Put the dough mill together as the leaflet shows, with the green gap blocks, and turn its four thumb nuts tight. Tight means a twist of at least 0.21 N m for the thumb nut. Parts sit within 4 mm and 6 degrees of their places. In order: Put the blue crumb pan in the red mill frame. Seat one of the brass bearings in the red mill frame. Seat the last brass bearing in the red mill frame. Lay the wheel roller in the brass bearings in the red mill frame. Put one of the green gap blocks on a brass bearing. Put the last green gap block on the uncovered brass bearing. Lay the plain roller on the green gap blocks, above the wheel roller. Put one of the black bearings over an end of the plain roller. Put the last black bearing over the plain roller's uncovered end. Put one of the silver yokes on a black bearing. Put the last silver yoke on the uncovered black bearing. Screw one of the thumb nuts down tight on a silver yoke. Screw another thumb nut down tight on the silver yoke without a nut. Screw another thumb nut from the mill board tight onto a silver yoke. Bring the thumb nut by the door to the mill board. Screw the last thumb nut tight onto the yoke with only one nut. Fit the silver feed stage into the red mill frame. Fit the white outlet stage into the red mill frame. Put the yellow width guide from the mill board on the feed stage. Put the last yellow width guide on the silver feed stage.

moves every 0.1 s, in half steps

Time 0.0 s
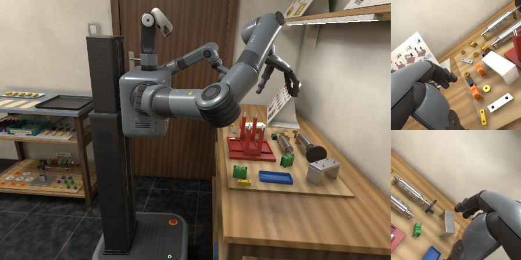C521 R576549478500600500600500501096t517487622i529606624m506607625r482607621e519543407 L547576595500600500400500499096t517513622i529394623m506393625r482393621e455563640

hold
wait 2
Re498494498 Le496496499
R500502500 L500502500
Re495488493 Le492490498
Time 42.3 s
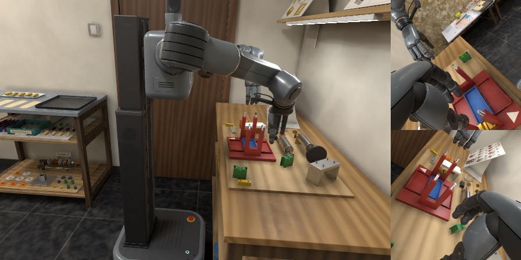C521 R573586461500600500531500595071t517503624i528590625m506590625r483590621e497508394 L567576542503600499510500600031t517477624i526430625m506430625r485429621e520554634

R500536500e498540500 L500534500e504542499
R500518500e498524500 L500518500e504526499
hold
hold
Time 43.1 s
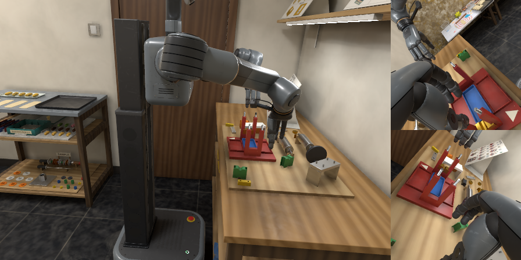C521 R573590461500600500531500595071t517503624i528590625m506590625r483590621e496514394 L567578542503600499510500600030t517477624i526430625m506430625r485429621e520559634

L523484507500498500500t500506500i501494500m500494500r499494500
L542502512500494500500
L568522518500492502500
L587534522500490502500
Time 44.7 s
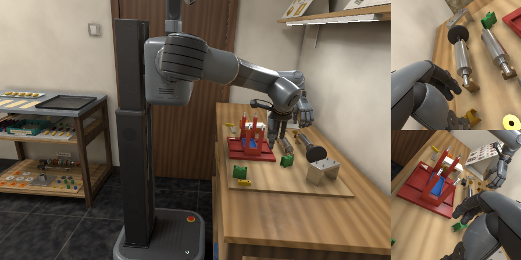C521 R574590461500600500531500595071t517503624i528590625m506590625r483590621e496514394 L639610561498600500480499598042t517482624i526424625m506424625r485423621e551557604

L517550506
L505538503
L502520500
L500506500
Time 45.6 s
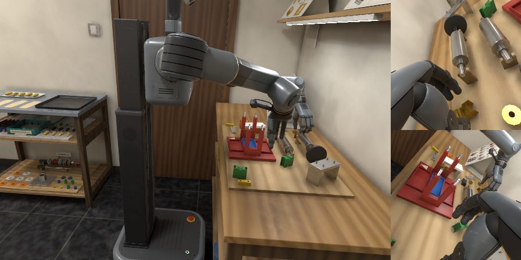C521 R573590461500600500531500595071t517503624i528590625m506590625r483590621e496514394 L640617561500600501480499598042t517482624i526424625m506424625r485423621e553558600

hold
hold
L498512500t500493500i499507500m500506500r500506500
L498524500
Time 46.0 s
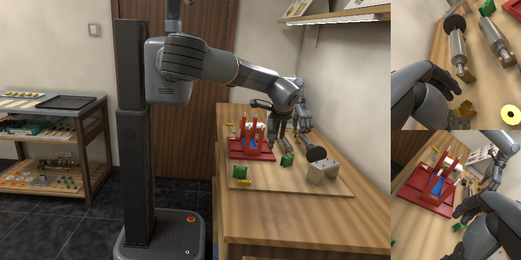C521 R573590461500600500531500595071t517503624i528590625m506590625r483590621e496514394 L640619561500600500480499598036t517480624i526427625m506427625r485426621e552558599

L498530500t500493500i499507500m500506500r501506500
L500528500t500495500i499508500m500506500r501506500
L500522500t500495500i499507500m500506500r501506500
L500514500i500502499m500506499r501506500
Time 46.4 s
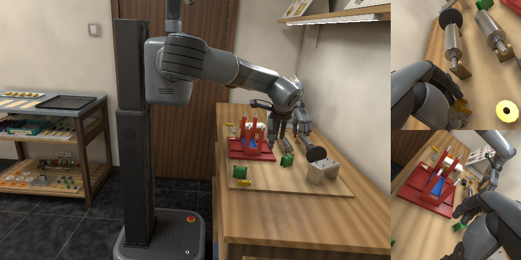C521 R573590461500600500531500595071t517503624i528590625m506590625r483590621e496514394 L640624561499600500480500598021t517473624i525435626m506434625r486433621e553559597

Lt500495499m500506499r501506499
Lt500497499i500505499m500501499r500502499
Lt501491497i499509498m500502499r500502499
Lt501486496i499511498m500503499
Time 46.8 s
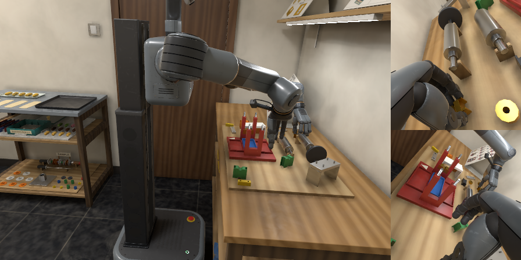C521 R573590461500600500531500595071t517503624i528590625m506590625r483590621e496514394 L640625561500600500480499598019t517472623i525437625m506436624r486436621e553559597

Lt501483495i499510497
Lm500504499
hold
hold
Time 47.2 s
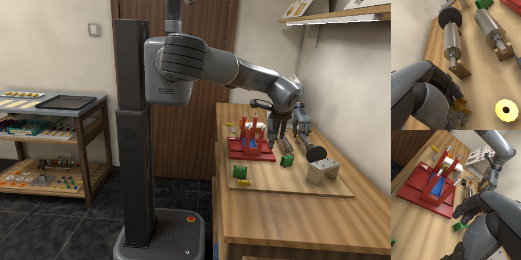C521 R573590461500600500531500595071t517503624i528590625m506590625r483590621e496514394 L640625561500600500480499598018t516471623i525437625m506436624r486436621e553559597

L500496500
L500488500
L500474500
L498460500
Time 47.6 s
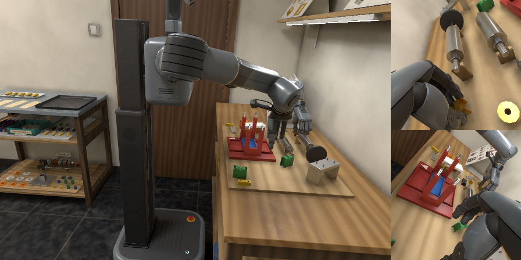C521 R573590461500600500531500595071t517503624i528590625m506590625r483590621e496514394 L640621561500600501480499598018t516471623i525437625m506437624r486436621e553559598

L490434491
L475416482500502500500e483494545
L453416463500506500500e476498550
L430432445500510500500
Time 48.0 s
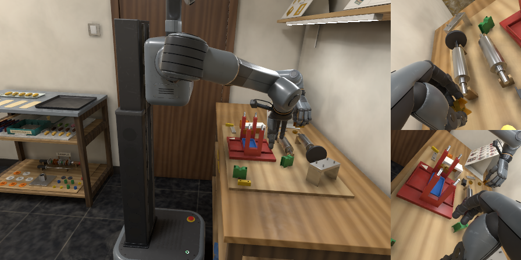C521 R573590461500600500531500595071t517503624i528590625m506590625r483590621e496514394 L633605555500600501483499598018t516471623i525437625m506437624r486436621e549559607

L417448432500510502500
L410460426500512502500t503485496i499510497
L406464425500512502500
L406466425500512502500
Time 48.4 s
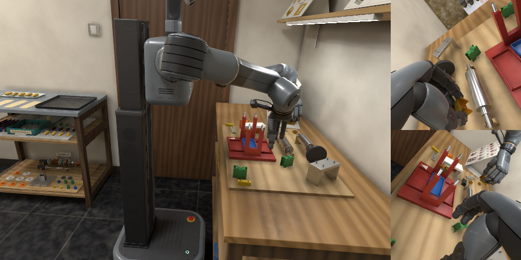C521 R573590461500600500531500595071t517503624i528590625m506590625r483590621e496514394 L614596540500600501490499600017t517471623i525437625m506438624r486437621e542562613

L407466423500512502500
L407466423500512502500
L406466425500512502500
L408464426500512502500
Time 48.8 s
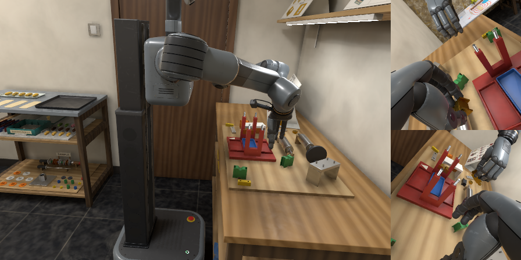C521 R573590461500600500531500595071t517503624i528590625m506590625r483590621e496514394 L594588525500600501499499600016t516470623i525437625m506438624r486437621e540564614

L409464424500512502500
L408466426500512502500
L410466428500512500500
L415468431498510500500i499511497m500501500r500501500
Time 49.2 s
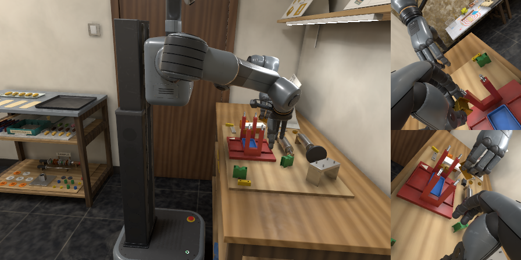C521 R573590461500600500531500595071t517503624i528590625m506590625r483590621e496514394 L574581509500600501508499600016t516470623i525437625m506438624r486437621e543566609

L431476443498508502500
L448490457500506502500
L469508474
L486522489
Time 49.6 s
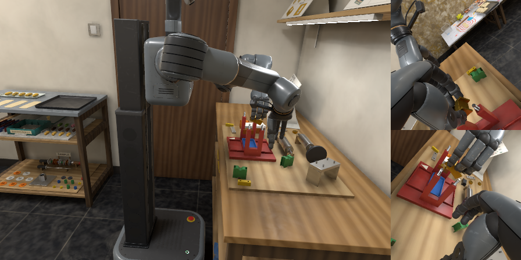C521 R573590461500600500531500595071t517503624i528590625m506590625r483590621e496514394 L565580501500600501511499599016t516470623i525436625m506438624r486438620e545567603

L496518499
Li499513496r500501500
hold
L500500500500502500500
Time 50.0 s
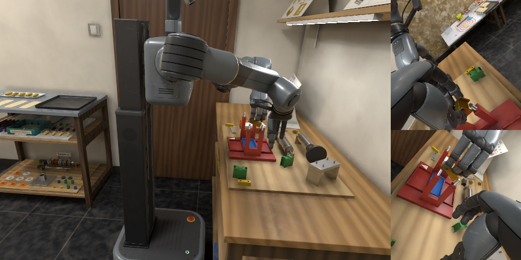C521 R573590461500600500531500595071t517503624i528590625m506590625r483590621e496514394 L564582501500600500511500599016t516470623i525437625m506438624r486439620e545568604

hold
hold
L500480500
L502462502
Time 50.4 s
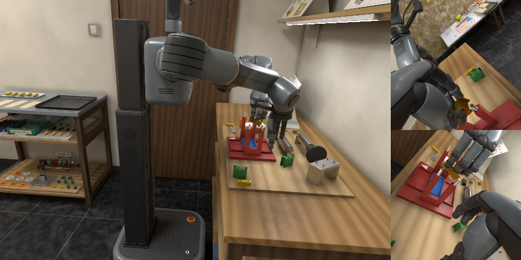C521 R573590461500600500531500595071t517503624i528590625m506590625r483590621e496514394 L565579501500600500512500599016t516470623i525437625m506438624r486439620e545567603

L510450509500498500500
L524452520500496500500
L547476537500494500500
L566510554500492500500
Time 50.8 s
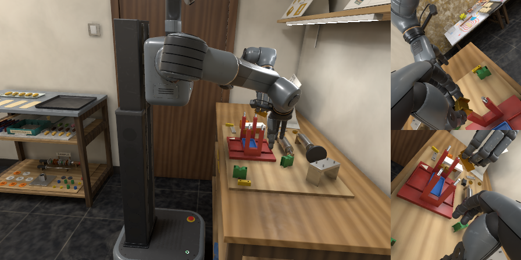C521 R573590461500600500531500595071t517503624i528590625m506590625r483590621e496514394 L572573507500600501508500600016t516470623i525437625m506438624r486439620e547563605

L577534565500490500500
L585544569500490500500
L588548571500490498500
L590548572500490498500
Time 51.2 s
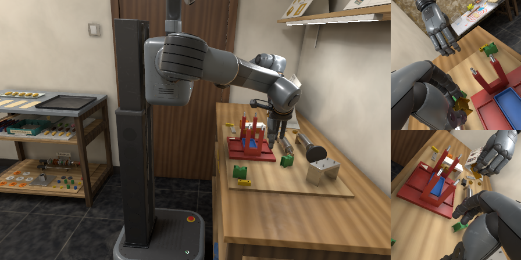C521 R573590461500600500531500595071t517503624i528590625m506590625r483590621e496514394 L590583521499600500501500600016t516470623i525437625m506438624r486439620e543564612

L588548571500488498500
L588546573500488498500
L588548573500488500500
L590548572500488500500
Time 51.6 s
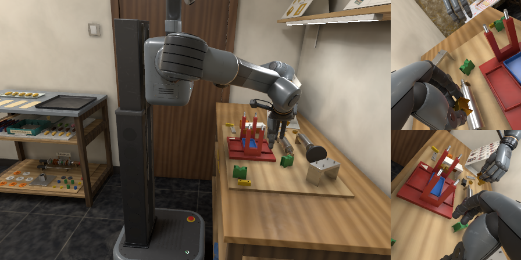C521 R573590461500600500531500595071t517503624i528590625m506590625r483590621e496514394 L610594537499600500492500600016t516470623i525437625m506438624r486439620e541563614

L590546572500490498500
L588546571501490496500t504487496i499513495m500501499r500501500
L588546571500488498500
L587546569500488498500
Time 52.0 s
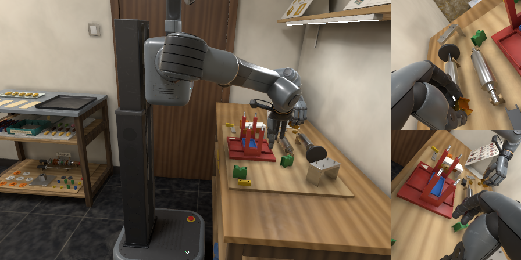C521 R573590461500600500531500595071t517503624i528590625m506590625r483590621e496514394 L629605552499600500485500599016t517470623i525437625m506438624r486440620e545561610

L576544561500490498500
L563542549500492498500
L538540529m500500501r500501500
L518536512
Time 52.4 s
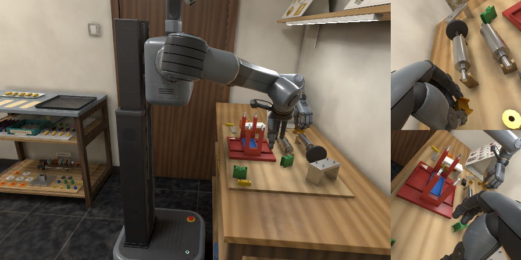C521 R574590461500600500531500595071t517503624i528590625m506590625r483590621e496514394 L640614561499600500480500598016t517470623i525437625m506438624r486440620e552558602

L504520501
L500504498500498498500
hold
hold
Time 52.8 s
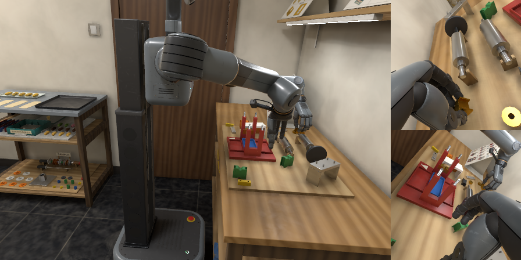C521 R573590461500600500531500595071t517503624i528590625m506590625r483590621e496514394 L640616561500600500480500598016t517470623i525437625m506438625r486441620e552558600

L500498500
hold
L500500500501500496500
L498500500500502490500
L496500501499502485500
L496498501498500483500
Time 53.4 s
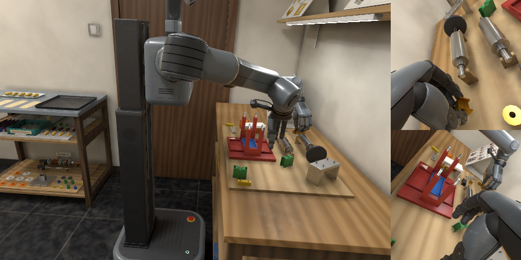C521 R573590461500600500531500595071t517503624i528590625m506590625r483590621e496514394 L640616561506600500480501598016t517470623i525437625m506438625r486441620e550560603

L496500501498500483500
L496502501498500483500
L496502499498500483500
L496502499498500481500
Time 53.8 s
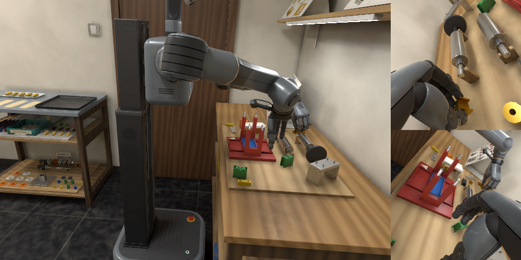C521 R573590461500600500531500595071t517503624i528590625m506590625r483590621e496514394 L640617561518598498481505598016t517470623i525437625m506438625r486441620e544565608

L496502501498500481500
L496502501498500483500
L498500500498500483500
L498500500498500481500
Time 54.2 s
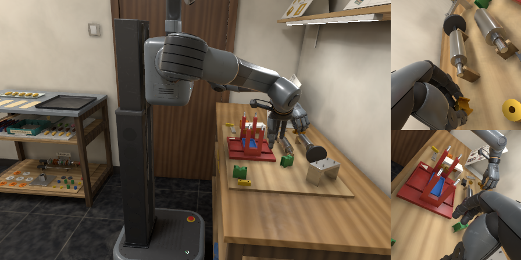C521 R573590461500600500531500595071t517503624i528590625m506590625r483590621e496514394 L640617561531595497481510598016t517470623i525437625m506438625r486441620e538568612

L496506499499500485500
L496514501500500490500
L498518500499500494500
L498522500
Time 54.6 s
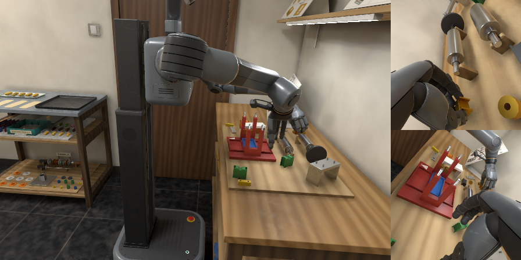C521 R573590461500600500531500595071t517503624i528590625m506590625r483590621e496514394 L640620561539592496482512598016t517470623i525437625m506438625r486441620e535571613

L500522500
L500520500
L500514500
Lt502487497m500502498r500501500
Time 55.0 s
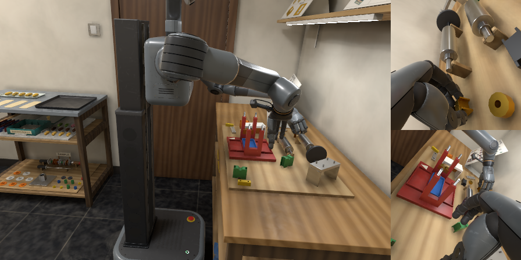C521 R573590461500600500531500595071t517503624i528590625m506590625r483590621e496514394 L640624561539592496482512598016t517470623i525437625m506438625r486441620e535572612

hold
hold
L500500500t502490498i499509498m500501500
Lt501497499i500503499m500500501
Lt500501500i500499500m500499501r500499500
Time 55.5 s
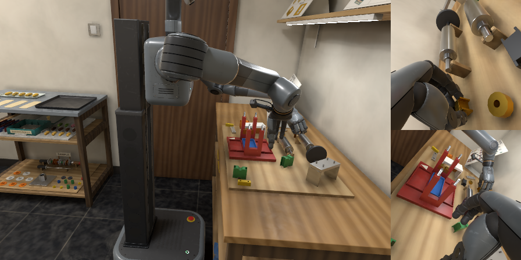C521 R573590461500600500531500595071t517503624i528590625m506590625r483590621e496514394 L640624561539592496482512598018t516472623i525436625m506439624r486442620e535572612

Lt500501500i500499500m500498501r500498500
Lt501502500i500498500m500497500r500497500
Lt501502500i500498500m500496500r500497500
Lt501506500i501494500m500492500r499492500
Lt500510500i501489500m500488501r499490500
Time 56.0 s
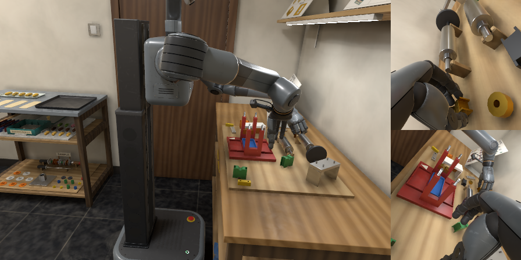C521 R573590461500600500531500595071t517503624i528590625m506590625r483590621e496514394 L640624561539592496482512598024t517475624i525433625m506435624r486437620e535572612

Lt500508500m500489501r499489500
Lm500493500r499490501
hold
hold
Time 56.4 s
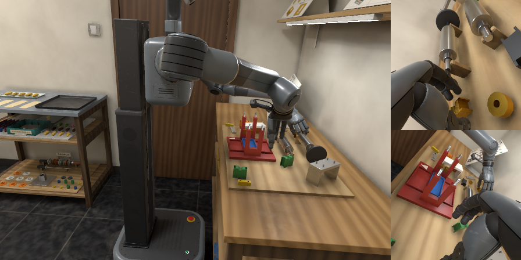C521 R573590461500600500531500595071t517503624i528590625m506590625r483590621e496514394 L640624561539592496482512598042t517482624i526424625m506424624r485424621e535572612

Lr500499500
hold
L500498500
L500496500
L498494500
L494484501
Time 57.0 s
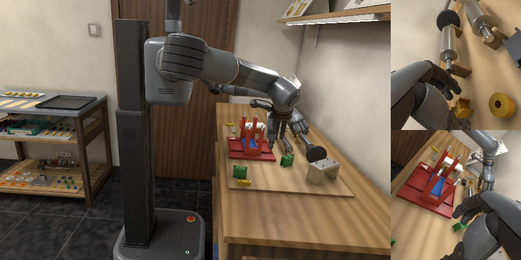C521 R573590461500600500531500595071t517503624i528590625m506590625r483590621e496514394 L640623561539592496482512598043t517483624i526424625m506423624r485423621e535572612

L487474501e491492521
L481462502
L477456501
L481458502
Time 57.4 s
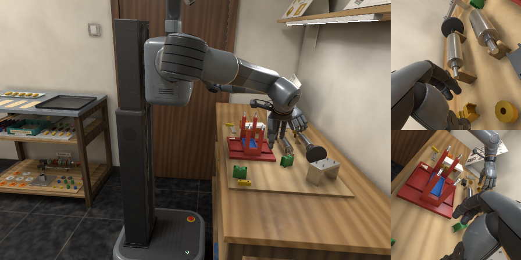C521 R573590461500600500531500595071t517503624i528590625m506590625r483590621e496514394 L636616561539592496482512598043t517483624i526424625m506423624r485423621e532571617

L485466501
L492482500
hold
hold
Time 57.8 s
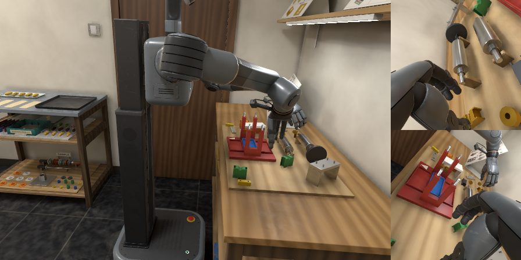C521 R573590461500600500531500595071t517503624i528590625m506590625r483590621e496514394 L634612562539592496482512598043t517483624i526424625m506423624r485423621e531570619

L504504499501502506500
L510506500503504515500
L518510500502508525500
L522514501505512534500
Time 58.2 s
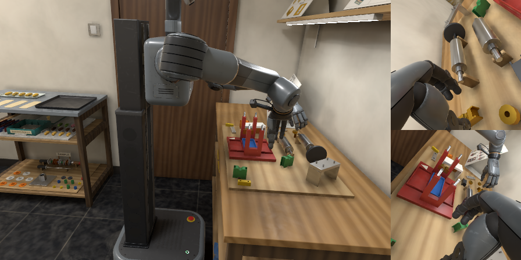C521 R573590461500600500531500595071t517503624i528590625m506590625r483590621e496514394 L636613562529595496484509598043t517483624i526424625m506423624r485423621e537567615

L525518499506512538500
L525516499506510536500
L519512498506508528500
L511506498504506519500
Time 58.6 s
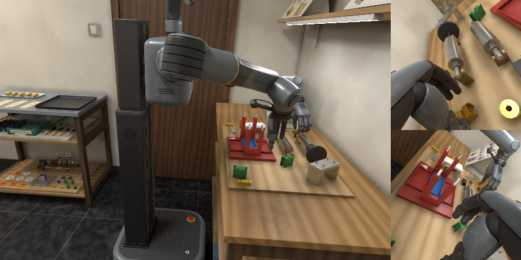C521 R573590461500600500531500595071t517503624i528590625m506590625r483590621e496514394 L640617562504600499491501600043t517483624i526424625m506423624r485423621e553558600

L504504501
L502500502502500502500
L500500502
hold
